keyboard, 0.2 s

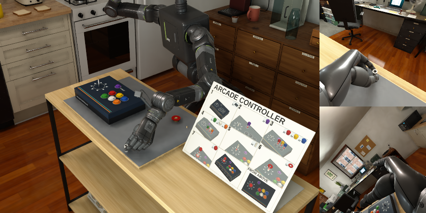R -246 441 1856, 14 3 -99, -98 -16 -14, 96, tips 15 -12 123, 21 106 124, 4 106 125, -13 107 122, -28 104 102. L -125 871 1084, -64 77 1, 1 0 100, 3, tips 15 -35 125, 16 -62 126, 6 -43 74, -10 -40 66, -21 -39 60. Camera 909, 0 54 84, 100 0 0

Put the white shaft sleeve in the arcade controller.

L> x3 thumb 0 -2 -2 index 1 2 -2 ring 0 -1 -1 little -1 0 -1
